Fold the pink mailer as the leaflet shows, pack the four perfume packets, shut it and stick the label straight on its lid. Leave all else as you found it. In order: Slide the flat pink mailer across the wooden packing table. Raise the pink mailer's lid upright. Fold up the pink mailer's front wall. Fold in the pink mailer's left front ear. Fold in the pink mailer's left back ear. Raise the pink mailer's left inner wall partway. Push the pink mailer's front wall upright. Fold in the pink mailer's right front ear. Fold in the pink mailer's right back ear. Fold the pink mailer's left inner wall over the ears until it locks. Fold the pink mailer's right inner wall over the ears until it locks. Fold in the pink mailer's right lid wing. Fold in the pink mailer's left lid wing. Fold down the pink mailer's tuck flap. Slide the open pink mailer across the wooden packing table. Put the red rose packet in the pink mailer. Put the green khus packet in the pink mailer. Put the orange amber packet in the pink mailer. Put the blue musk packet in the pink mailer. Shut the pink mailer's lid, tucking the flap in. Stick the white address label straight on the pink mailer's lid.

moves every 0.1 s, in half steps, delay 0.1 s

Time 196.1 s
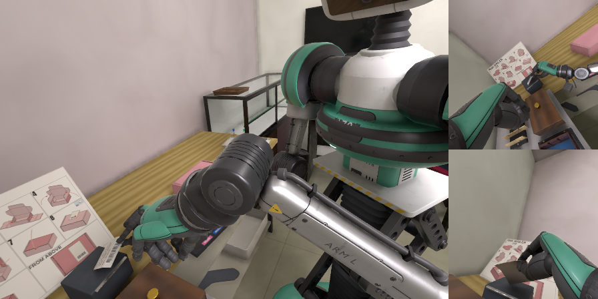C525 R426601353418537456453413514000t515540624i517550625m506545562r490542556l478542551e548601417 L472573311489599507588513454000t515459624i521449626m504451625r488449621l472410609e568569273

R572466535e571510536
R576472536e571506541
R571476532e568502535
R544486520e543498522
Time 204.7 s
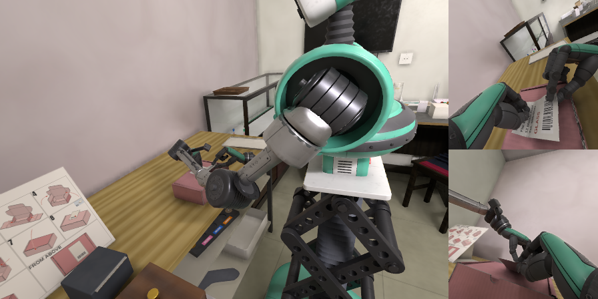C525 R475616464412536470457413522000t514535624i516554626m506545562r490543556l478542551e601587492 L455621469510596524499525403000t515457623i521449625m504451624r488449621l472410609e493582363

Rt502490500i499508499m500498507l501498505
Rt502492499i499507499m500498505r500499507l501499504
Ri499503499m500499504l501498504
Rt503498499r500499504l501499503
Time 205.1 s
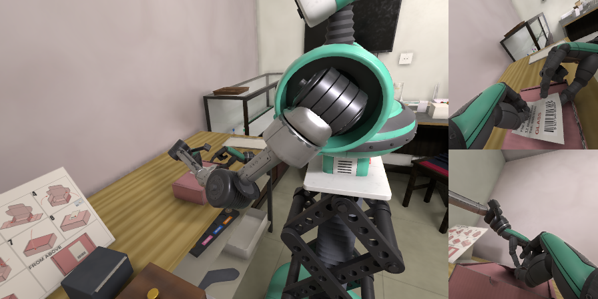C525 R475616464412536470457413522014t514523624i515563626m506543570r490541563l478539555e601587492 L455621469510596524499525403000t515457623i521449625m504451624r488449621l472410609e493582363

Rt503500500m500500502r500500502
R502500501500500500500t503502500m500500502l500500502
Rt503503500m500501502r500500501
Rt502503500
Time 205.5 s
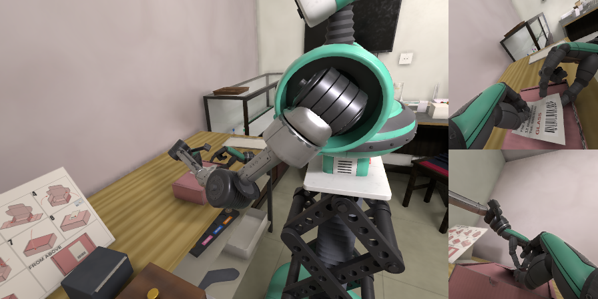C525 R475616464412536470457412522015t515523624i515563625m507542573r490541566l479538559e601587492 L455621469510596524499525403000t515457623i521449625m504451624r488449621l472410609e493582363

R509500500t502503500l500501501
R520498501
R529498501t502502500
R533498501t502502500
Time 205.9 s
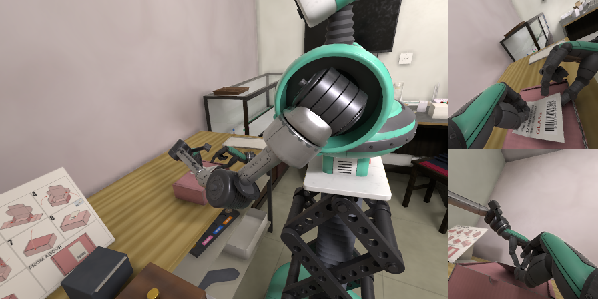C525 R478616464412536470457413522013t515526624i515564625m507543574r490540566l478539560e604585492 L456621469510596524499525403000t515457623i521448626m504452624r488449621l472410609e493582363

R538496501
R546494503t501502500e532474516
R549490505t499502500
R550488503t498503500
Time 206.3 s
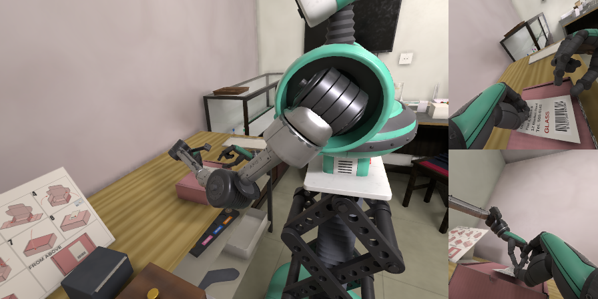C525 R487615465412536470457413522011t517527624i515564625m507543574r490540566l478539560e610580495 L456621469510596524499525403000t515457623i521448626m504452624r488449621l472410609e493582363

R538490501
hold
R502500501
hold
